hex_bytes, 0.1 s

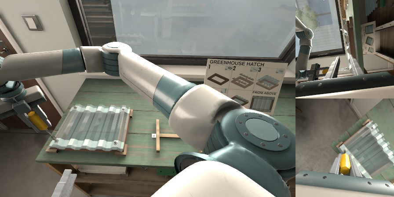R -421 464 319, 0 100 0, 77 0 64, 28. L -293 571 170, 4 -1 100, 0 100 1, 40. Base. Head -45 44. Camera 639, 0 70 72, 100 0 0

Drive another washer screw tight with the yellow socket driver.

8007FF806800800800FFF800800800800800800AF7800800800800800
